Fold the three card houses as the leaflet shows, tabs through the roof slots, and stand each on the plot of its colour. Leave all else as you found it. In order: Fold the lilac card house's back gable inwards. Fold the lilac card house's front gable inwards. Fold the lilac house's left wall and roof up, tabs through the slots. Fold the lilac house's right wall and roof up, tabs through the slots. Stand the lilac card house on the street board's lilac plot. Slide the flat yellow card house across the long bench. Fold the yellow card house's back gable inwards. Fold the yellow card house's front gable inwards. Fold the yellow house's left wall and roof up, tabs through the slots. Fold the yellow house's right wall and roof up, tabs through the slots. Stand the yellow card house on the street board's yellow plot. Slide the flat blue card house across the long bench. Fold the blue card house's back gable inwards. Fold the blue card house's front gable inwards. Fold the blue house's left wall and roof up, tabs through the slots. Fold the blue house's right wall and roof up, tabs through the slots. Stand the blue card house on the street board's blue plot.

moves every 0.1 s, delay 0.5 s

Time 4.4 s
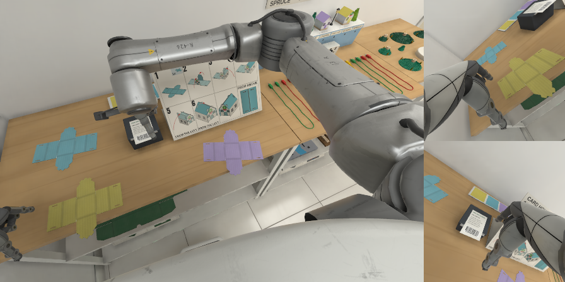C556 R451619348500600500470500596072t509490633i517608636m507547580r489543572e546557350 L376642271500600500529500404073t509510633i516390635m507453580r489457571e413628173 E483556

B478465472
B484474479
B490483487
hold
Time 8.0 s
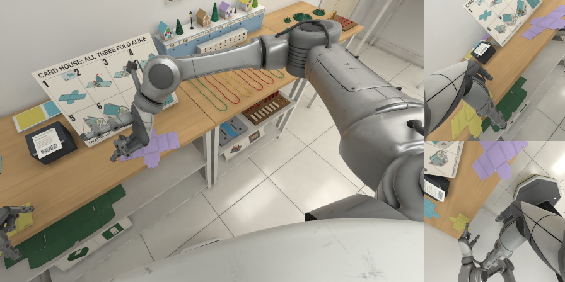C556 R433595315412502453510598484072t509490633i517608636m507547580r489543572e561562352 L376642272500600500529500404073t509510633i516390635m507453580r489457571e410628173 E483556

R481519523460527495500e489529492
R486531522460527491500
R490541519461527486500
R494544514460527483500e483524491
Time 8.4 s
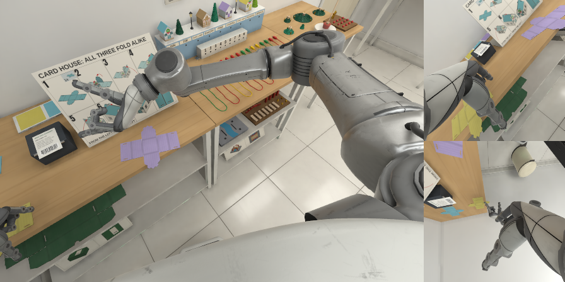C556 R423583330401485507485562423072t509490633i517608636m507547580r489543572e561570351 L376642271500600500529500404073t509510633i516390635m507453580r489457571e410628173 E483556

R500546507460525480500e484521491
R509548500462523477500e487519491
R518546494464520477500e492514493
R525542490466517477500e497508496
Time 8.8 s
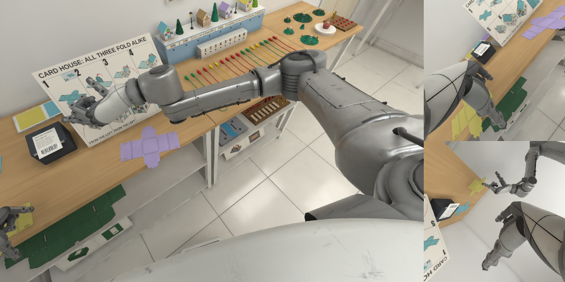C556 R415595343412513547455514412072t509490633i517608636m507547580r489543572e555580348 L376642272500600500529500404073t509510633i516390635m507453580r489457571e410628173 E483556

R530536488469515478500e501502499
R531530486472513480500e503500500
R531524485475511481500e504499501
R528518483478508483500e503498501
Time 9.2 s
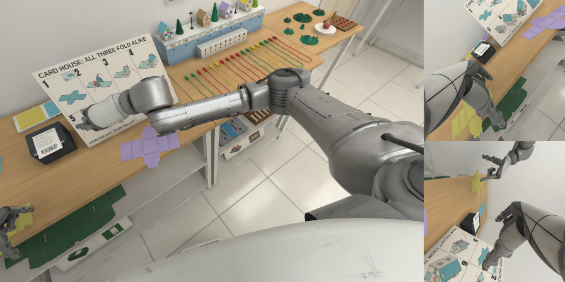C556 R418618346443566550426486434072t509490633i517608636m507547580r489543572e551588344 L376642272500600500529500404073t509510633i516390635m507453580r489457571e410628173 E483556

R525514483481507485500e502498501
R522509484484505487500e502498501
R518505486488504489500
R514503489491503492500
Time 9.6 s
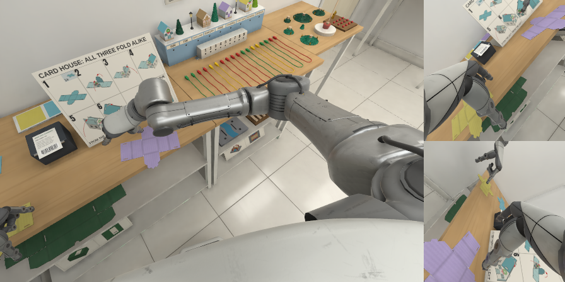C556 R431635339477595521410487458072t509490633i517608636m507547580r489543572e553590343 L376642272500600500529500404073t509510633i516390635m507453580r489457571e410628173 E483556

R510502492493502494500
R506500496
R502499499499500499500
R501499499
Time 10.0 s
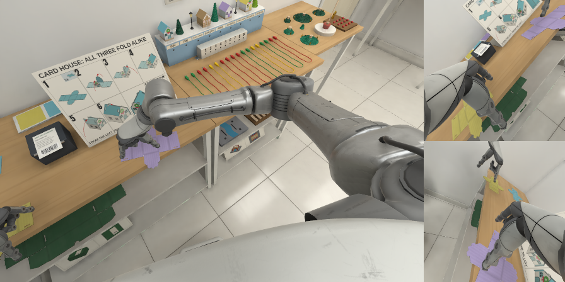C556 R443641331499600495405497469072t509490633i517608636m507547580r489543572e554589344 L376642272500600500529500404073t509510633i516390635m507453580r489457571e410628173 E483556

R501499499
hold
hold
hold
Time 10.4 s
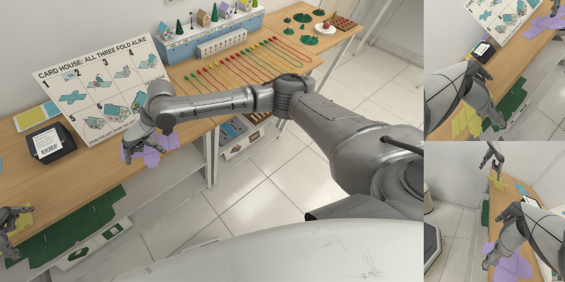C556 R446642328505599487404502472072t509490633i517608636m507547580r489543572e555589344 L376642272500600500529500404073t509510633i516390635m507453580r489457571e410628173 E483556

R502498499
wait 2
R502501499t500502501i499503499 L503499503500500499500t500498501i500501500
R502507499t501506501i499499500 L514501522501500496500t501494501i500504501
R501513500t501509501i499496500 L527503542502500492500t502491501i500506501
R501516500t502510501i500493500 L532504552503501490500t502490500i500506499
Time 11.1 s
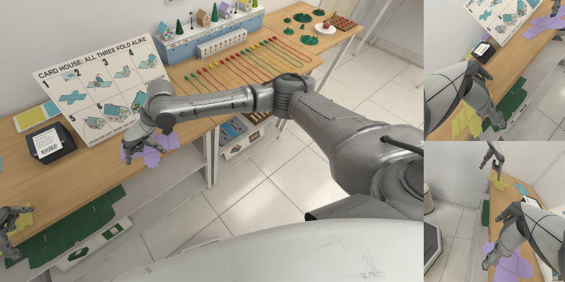C556 R446641328506599487404502472072t509490633i517608636m507547580r489543572e555589344 L376642272500600500529500404073t509510633i516390635m507453580r489457571e410628173 E483556

R501517500i500495499 L533504553503501489500t501493500i500504499
R501517499t501505499 L533503552503500489500i500503498e506517552
R501516498t501507499i500496499 L533503552503500489500t501498499i500504499e511515552
R502516499t502509496i500493496 L533504552504501489500t501494499i500507496
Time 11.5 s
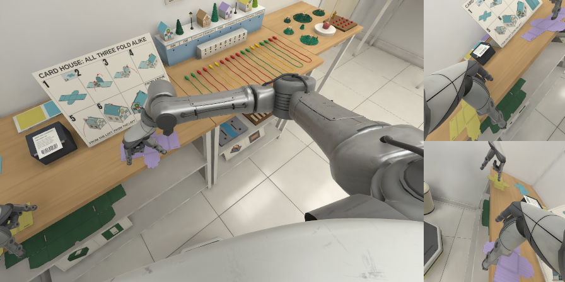C556 R447644328506599487404502472068t509493634i516606636m507547580r489543572e555590344 L380643278505600501530499404067t509507634i516395636m507453580r489457571e409632183 E483556

R502516499t502509493i500490493 L533504552504501489500t502491496i500510493
R501516499t502509490i500490490 L533504552503500490500t502490493i499510490
R501515499t502509491i500490491 L532504552503500490500t503490490i500504495
R501511499t502510495i501490495 L531505551504500490500t501496495i500504495
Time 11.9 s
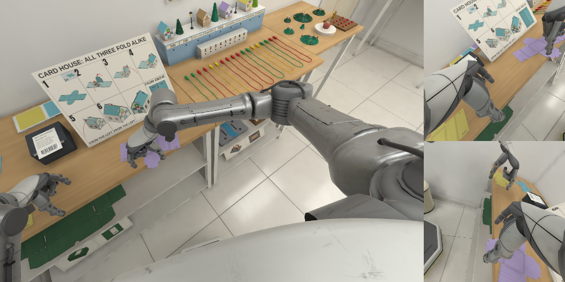C556 R446651328506599487404502472054t511503634i516598636m507547580r489543572e554594341 L394645301521598504529498404055t511498634i517402636m507453580r489457571e411639204 E483556

R501507499t502509498i501490498 L530507548504500490500t501496495i500503497e505498532
R501503499i500497500 L525511539503500492500e501497523
Ri501497500 L518516529503500494500e505499516
Rt499496502i500499500 L512520519503499495500t499500503i500503500e501500506
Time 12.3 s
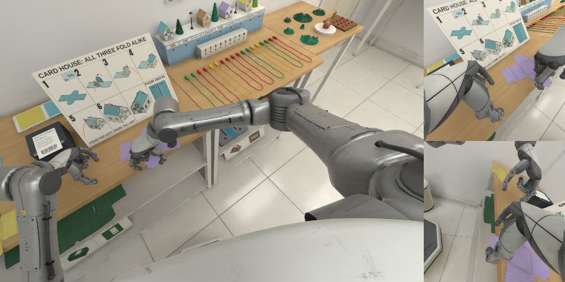C556 R446659328506599487404502472035t514515626i516585627m507547580r489543572e554598339 L409647325537593507527497404037t513487629i516414627m507453580r489457571e416641224 E483556

Rt499499501i502490497m500500498r500501498 L508522510502499497500t500495502i501507498m500500497r500500497e494499498
Rt500501500i500499500m500499500r500500499 L504517505501499498500t500499499i500499500m500501500r499500500e495499497
Rt501506498i500498499 L501511502i500497500m500500501r500500501
Rt501504499i499504501m500500501r500500501
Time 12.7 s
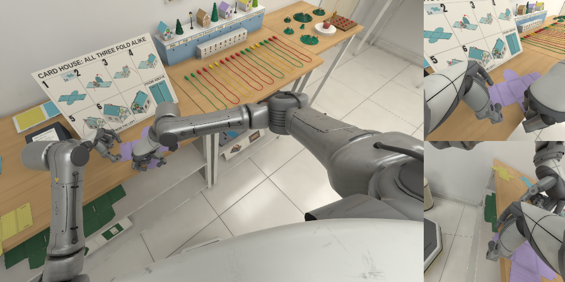C556 R447662327506599487404502472021t515525622i517576624m507547580r489543572e554599338 L421651344549587510526497403030t514482623i516418623m507453580r489457571e418641235 E483556

hold
hold
hold
hold
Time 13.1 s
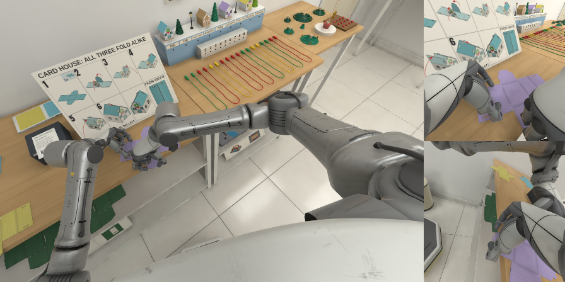C556 R447662327506599487404502472019t515524623i518571623m507547579r489544570e554599338 L424659349553584512526497404026t515480623i517421623m507453579r489457570e417640235 E483556

R500499499 L501499499
hold
hold
hold
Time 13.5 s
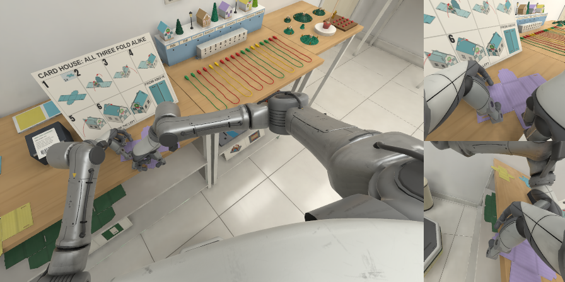C556 R446662327506599487404502472017t516528622i517574623m507547580r489544571e554599338 L424660349553584512527497404029t515481622i517418623m507453581r489457572e417640234 E483556

L500501499
L500506499
L500508499
L500507499
L500506499
L501505499
L501507499
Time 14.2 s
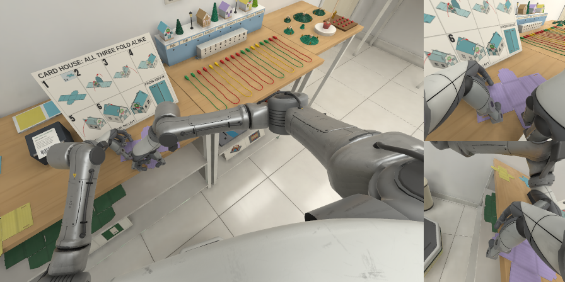C556 R446662327506599487404502472017t516528622i517574623m507547580r489544571e554599338 L424661349553584512527497404029t515481622i517418623m507453581r489457572e417640234 E483556

L501508499i499500501
L501509499t500499501
R500500500499500500500 L501510499i499500502
Lt500499502
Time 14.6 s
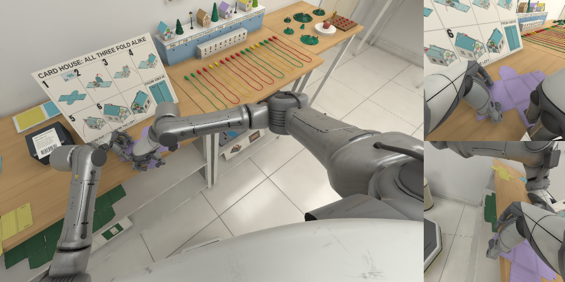C556 R446662328506599487404502472017t516528622i517574623m507547580r489544571e553599338 L424664349553584513527497404029t515481622i517418623m507453581r489457572e417641234 E483556

hold
Lt500498502
hold
Lt500498503i498499503
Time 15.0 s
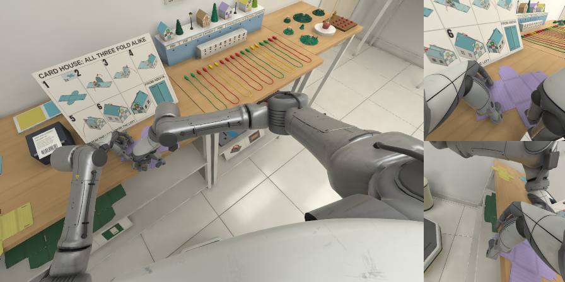C556 R446662328506599487404502472017t516528622i517574623m507547580r489544571e553599339 L423664350553584513527498404030t515482621i517418622m507453581r489457572e417641235 E483556

R500502501 L501511498
R499507502 Lt500497503
R500509503 Li498498502
R502505505
R503501505 L501511499
R502500504
R501498503
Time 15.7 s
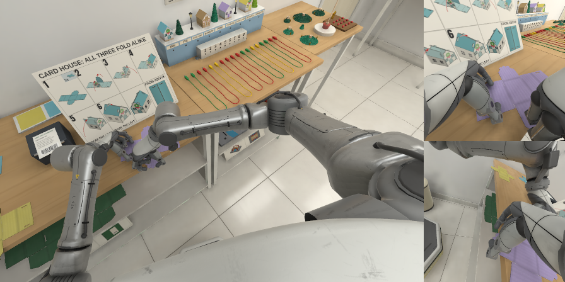C556 R446663328506599487404502472017t516528622i517574623m507547580r489544571e552599338 L423664350553584513527498404029t514482622i517419624m507453581r489457572e417641235 E483556

R501495502 Lt500497501i498497501
R500492501
R500490502
R500487503501500500500 Lt500497501
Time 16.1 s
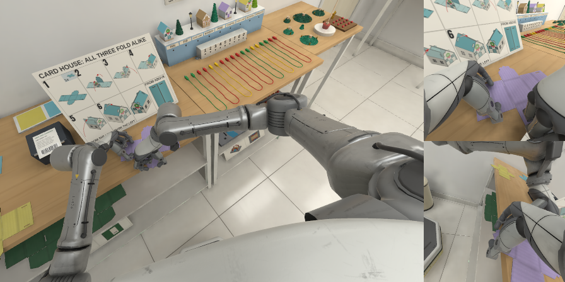C556 R447665330506599486404502472017t516528622i517574623m507547580r489544571e553599338 L423663350553584513527498404029t514482623i517419624m507453581r489457572e416641235 E483556

R500484505502500501500 Li498497501
R499483508503500501500i500499500 Lt500496501
R497482511505500501500
R496483515506500502500i500498500 Li498497502
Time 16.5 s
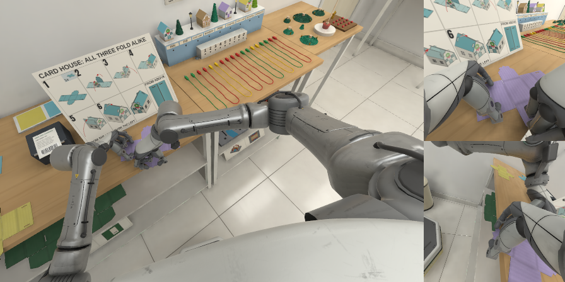C556 R447662331505599487404501472017t516528622i517575623m507547580r489544571e553598339 L423663350553584513527498404029t514481622i516419623m507453581r489457572e416641235 E483556

R495486517505500502500i500498500
R494490520504500501500
R492494522504500501500 Li498496502
R492500523503500501500
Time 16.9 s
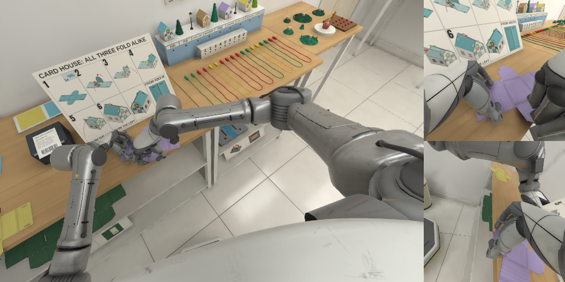C556 R447655333504599491404501472018t516528622i517576624m507547580r489544571e554594342 L423664350553584513527498404029t514481622i516418623m507453581r489457572e417641235 E483556

R492507524
R492512523
R493517520
R494519515
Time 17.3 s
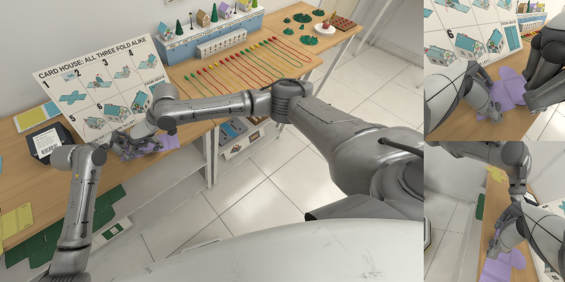C556 R444650342502600498404501472017t516528622i517574624m507547580r489544571e552590344 L423664350553584513527498404029t514481622i516418623m507453581r489457572e417641235 E483556

R496518511 Lt501496502
R497515506i500501500
R499512504
R500509502
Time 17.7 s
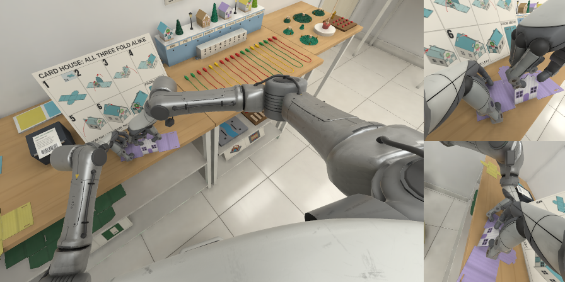C556 R441653352501600500404501472017t516528622i518573624m507547580r489544571e547590343 L423664350553584513527498404029t514481622i516418623m507453581r489457572e417641235 E483556

R500504501 L501511499
hold
Lt501496501i498496502
hold
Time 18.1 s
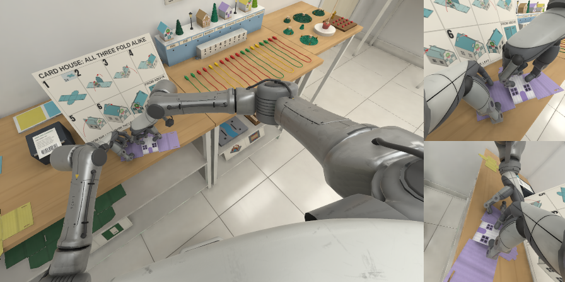C556 R439661356501600500404501472017t516527622i518574624m507547580r489544571e543593342 L423664350553584513527498404029t515481622i516418623m507453581r489457572e417641235 E483556

hold
hold
hold
Li498495502
